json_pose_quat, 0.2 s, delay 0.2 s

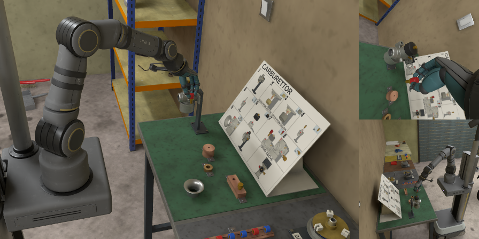R 506 216 224, 16 -24 -96, 83 56 0, 11, tips 13 26 104, 20 50 105, 6 50 105. Base. Camera 89 -865 903, 27 78 -56, 95 -29 6
{"arm": {"position": [0.506, 0.216, 0.224], "rotation": [0.129, 0.465, 0.873, -0.068], "gripper": 0.011, "thumb": [0.013, 0.026, 0.104], "index": [0.020, 0.050, 0.105], "middle": [0.006, 0.050, 0.105]}, "base": [0.000, 0.000, 0.000]}

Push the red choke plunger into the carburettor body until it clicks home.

{"arm": {"position": [0.481, 0.311, 0.270], "rotation": [0.120, 0.515, 0.846, -0.072], "gripper": 0.000, "thumb": [0.014, 0.034, 0.101], "index": [0.019, 0.045, 0.103], "middle": [0.005, 0.045, 0.103]}}
